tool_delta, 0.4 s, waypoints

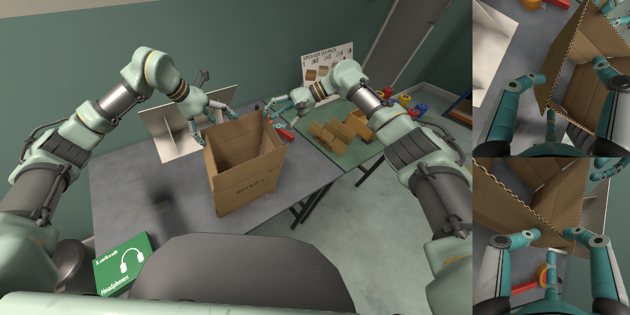R 126 417 525, -76 65 3, -29 -38 88, 43, tips 0 -29 146, 26 15 147, -26 15 147. L -72 396 479, 48 84 23, 88 -46 -13, 98, tips 0 76 146, 17 -10 147, -66 -39 145. Base. Head 3 50. Camera 686, 0 77 64, 100 0 0

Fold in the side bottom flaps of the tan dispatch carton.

R510450545498499502501t500497502i500500500m500500500 L508523567524486500486t500500500i500500500m510508503 B500500500
